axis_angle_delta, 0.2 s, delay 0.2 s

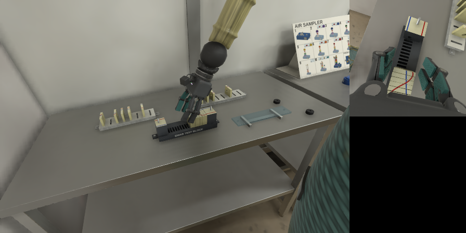R 591 -172 80, 27 40 -88, 82 -57 0, 66. Base. Camera 232 259 457, 57 -59 -57, -76 -64 -10

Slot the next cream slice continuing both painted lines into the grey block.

position: 1.1 0.5 2.8
base: 0.0 0.0 0.0
